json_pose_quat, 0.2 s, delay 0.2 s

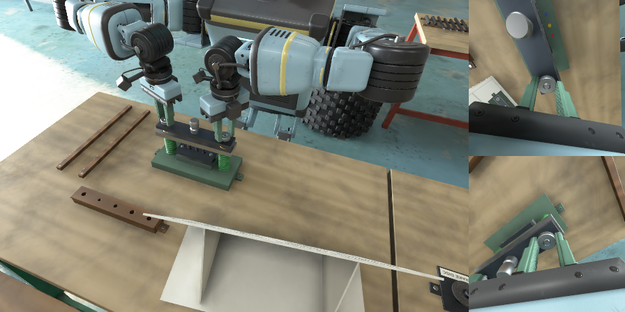R 393 -183 155, 0 0 -100, -39 -92 0, 29. L 393 -7 157, 0 0 -100, -84 55 0, 29. Base. Camera 895 190 617, -67 -22 -71, -35 94 4
{"right": {"position": [0.393, -0.183, 0.155], "rotation": [0.001, 0.980, -0.197, 0.000], "gripper": 0.029}, "left": {"position": [0.393, -0.007, 0.157], "rotation": [0.002, 0.474, -0.880, -0.001], "gripper": 0.029}, "base": [0.000, 0.000, 0.000]}

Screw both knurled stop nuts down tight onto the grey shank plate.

{"right": {"position": [0.392, -0.184, 0.155], "rotation": [0.001, 0.796, -0.605, 0.000], "gripper": 0.019}, "left": {"position": [0.395, -0.006, 0.156], "rotation": [0.002, 0.041, -0.999, -0.001], "gripper": 0.018}}
